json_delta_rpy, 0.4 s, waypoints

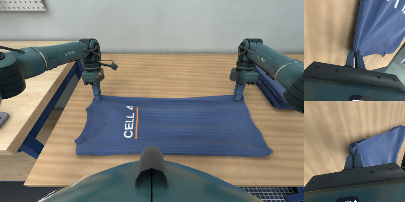R 537 -378 828, -41 0 -91, -91 0 41, 4. L 534 237 829, -41 0 -91, -91 0 41, 6. Base. Head 0 48. Camera 108 0 1280, 67 0 -74, 0 -100 0

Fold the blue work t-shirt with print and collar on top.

{"right": {"position": {"x": 0.7, "y": 0.8, "z": -1.1}, "rotation": {"roll": 0.0, "pitch": 0.1, "yaw": 0.0}, "grip": 0.29}, "left": {"position": {"x": 0.8, "y": -1.1, "z": -1.0}, "rotation": {"roll": 0.0, "pitch": -0.5, "yaw": 0.0}, "grip": 0.29}, "base": {"forward": 0.0, "left": -0.3, "turn_left": 0.0}}
